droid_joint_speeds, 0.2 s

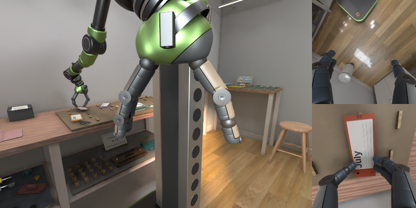R joints 77 23 47 -29 -79 -69, 161 -697 44, 18 1 -98, 98 0 18, 39, tips 0 -27 145, 12 29 147, -12 29 147. L joints 22 -12 116 -42 -110 -89, 321 390 214, 0 0 -100, -58 82 0, 126, tips 0 75 145, 12 -74 147, -12 -74 147. Torso joints 839. Base. Camera 469 531 295, -63 -75 -22, -76 65 -3

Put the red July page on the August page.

[-0.01, -0.07, 0.22, 0.01, -0.14, -0.07, 0.81, 0.000, 0.000, 0.000, 0.000, 0.000, 0.000, 0.000, 0.000, 0.000, 0.00, 0.00, 0.00, 0.00, 0.00, 0.00, 0.00, 0.000, 0.000, 0.000, 0.000, 0.000, 0.000, 0.000, 0.000, 0.000, 0.000, 0.000, 0.000, 0.00]
